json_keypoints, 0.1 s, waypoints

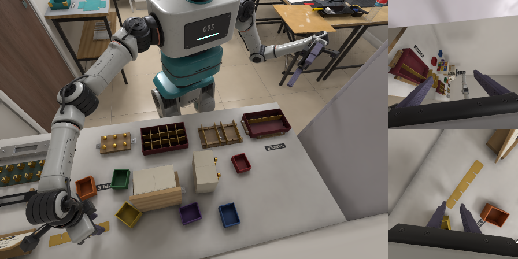R 488 -624 46, 0 0 -100, -98 -18 0, 44. L 409 300 238, 38 -92 -12, 14 -7 99, 128. Base. Camera 712 -424 744, -46 32 -83, 52 85 5
{"right": {"points": [488.1, -624.4, 166.4, 519.7, -618.2, 46.5, 456.8, -629.6, 46.3]}, "left": {"points": [363.4, 410.4, 252.0, 419.1, 295.1, 311.1, 398.1, 305.1, 165.0]}, "base": [0.0, 0.0, 0.000]}

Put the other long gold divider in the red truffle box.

{"right": {"points": [488.7, -624.2, 167.0, 514.8, -605.0, 47.0, 463.0, -643.4, 47.0]}, "left": {"points": [363.3, 410.2, 251.9, 419.8, 295.3, 310.8, 397.8, 304.9, 164.7]}, "base": [-0.1, 0.0, 0.000]}
